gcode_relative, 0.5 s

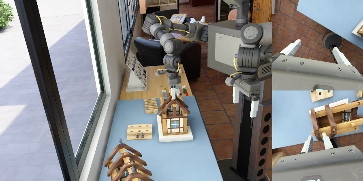R 448 -93 292, 0 0 -100, -49 -87 0, 34. L 442 400 433, 0 0 -100, -26 -97 0, 110. Base. Camera 1201 1052 978, -38 -82 -42, -89 45 -10

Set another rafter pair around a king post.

T1 G91 G1 X-2.4 Y-30.1 Z7.9 A0.1 B0.0 C-13.5 S33.7
